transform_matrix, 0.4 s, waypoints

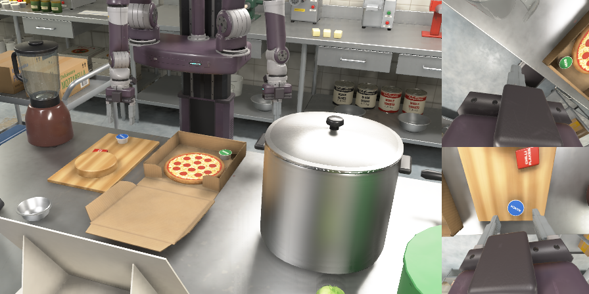R 358 -140 959, 13 2 -99, 16 -99 0, 70. L 236 413 999, 17 9 -98, 43 -90 0, 0. Base. Camera 1798 748 1681, -84 -29 -45, -33 94 1
right matrix: 0.978 0.164 0.131 0.358 0.163 -0.987 0.018 -0.140 0.132 0.003 -0.991 0.959; gripper: 0.070
left matrix: 0.885 0.432 0.172 0.236 0.423 -0.902 0.086 0.413 0.192 -0.003 -0.981 0.999; gripper: 0.000
base: 0.000 0.000 0.000

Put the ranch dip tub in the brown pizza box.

right matrix: 0.978 0.163 0.132 0.361 0.162 -0.987 0.017 -0.140 0.133 0.005 -0.991 0.892
left matrix: 0.885 0.432 0.172 0.236 0.423 -0.902 0.086 0.412 0.192 -0.003 -0.981 0.999
